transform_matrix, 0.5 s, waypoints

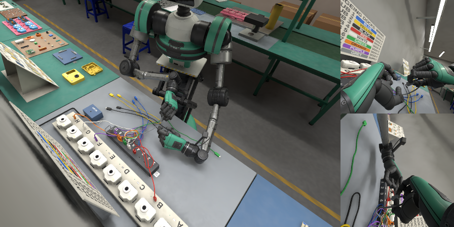R 454 106 114, 71 -30 -64, 60 74 32, 1, tips 17 34 107, 19 55 110, 7 45 63, -10 43 55, -22 42 51. L 483 130 97, -56 -80 -20, -65 58 -50, 10, tips 17 -29 106, 17 -65 108, 7 -43 74, -10 -41 65, -22 -39 59. Base. Camera 971 359 796, -62 -25 -74, -44 90 6
right matrix: -0.373 0.597 0.710 0.454 0.606 0.737 -0.301 0.106 -0.703 0.318 -0.636 0.114; gripper: 0.001; thumb: 0.017 0.034 0.107; index: 0.019 0.055 0.110; middle: 0.007 0.045 0.063; ring: -0.010 0.043 0.055; little: -0.022 0.042 0.051
left matrix: -0.518 -0.646 -0.561 0.483 0.151 0.576 -0.803 0.130 0.842 -0.501 -0.200 0.097; gripper: 0.010; thumb: 0.017 -0.029 0.106; index: 0.017 -0.065 0.108; middle: 0.007 -0.043 0.074; ring: -0.010 -0.041 0.065; little: -0.022 -0.039 0.059
base: 0.000 0.000 0.000

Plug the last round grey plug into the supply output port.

right matrix: -0.309 0.726 0.614 0.452 0.721 0.600 -0.347 0.068 -0.620 0.335 -0.709 0.110; gripper: 0.000; thumb: 0.020 0.057 0.092; index: 0.024 0.032 0.092; ring: -0.010 0.044 0.055; little: -0.022 0.041 0.051
left matrix: -0.560 -0.671 -0.486 0.487 -0.037 0.606 -0.794 0.159 0.828 -0.427 -0.364 0.108; gripper: 0.011; thumb: 0.017 -0.029 0.107; little: -0.021 -0.039 0.059
